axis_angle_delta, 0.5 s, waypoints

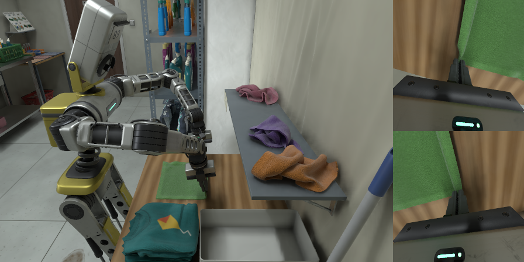R 468 -89 882, 17 11 -98, 98 0 18, 3. L 462 152 882, 17 -11 -98, -99 0 -17, 3. Base. Camera 462 -931 1559, -3 89 -45, 100 3 -1

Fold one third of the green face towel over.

right position: -0.6 0.0 0.2; rotation: -0.23 -0.97 -0.02 1.3; gripper: 0.0
left position: -0.7 0.0 0.2; rotation: 0.20 -0.98 -0.02 2.0; gripper: 0.1
base: 0.0 0.0 0.0
